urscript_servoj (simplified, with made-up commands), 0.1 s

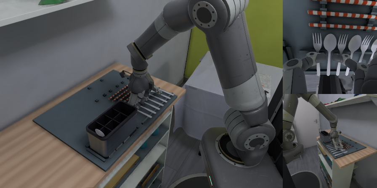R joints -1 21 -48 121 5 53 54, 381 -304 27, -3 -4 -100, -59 -81 5, 13, tips 0 -21 158, 30 125 157, 0 15 160, -30 121 160. Torso joints 566. Base. Camera 404 475 681, -3 -80 -60, -100 2 2
servoj([-0.0123, 0.3744, -0.8413, 2.1142, 0.0793, 0.9167, 0.9362])
rq_move(234)
set_thumb([0.000, -0.021, 0.158])
set_index([0.030, 0.125, 0.157])
set_middle([0.000, 0.015, 0.160])
set_ring([-0.030, 0.121, 0.160])
set_torso([0.566])
set_base([0.000, 0.000, 0.0000])

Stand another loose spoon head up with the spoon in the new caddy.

servoj([-0.0073, 0.3809, -0.8359, 2.1163, 0.0896, 0.9073, 0.9336])
rq_move(247)
set_thumb([0.000, -0.017, 0.158])
set_middle([0.000, 0.010, 0.160])
set_ring([-0.030, 0.124, 0.157])
